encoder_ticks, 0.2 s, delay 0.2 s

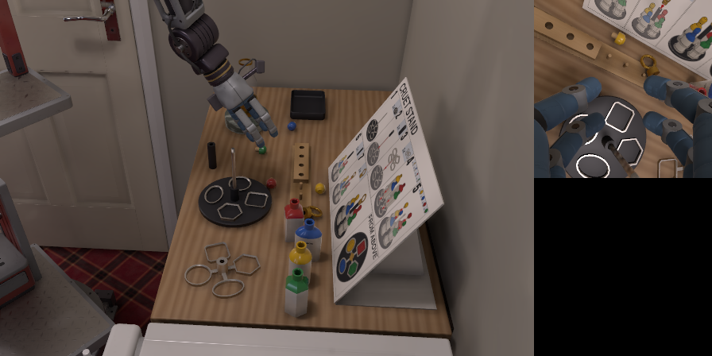R joints -60 49 114 51 -19 28, 510 501 168, 46 29 -84, 85 -41 33, 36, tips 18 -26 147, 18 26 147, -18 26 147, -18 -26 147. Torso joints 595. Base. Camera 1194 -200 827, -54 56 -62, 72 69 0
1364,2600,3348,2627,1826,2369,36,18,-26,147,18,26,147,-18,26,147,-18,-26,147,595,0,0,2048

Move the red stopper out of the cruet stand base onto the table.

1423,2708,3182,2703,2076,2127,36,18,-26,147,18,27,147,-18,26,147,-18,-26,147,595,0,0,2048
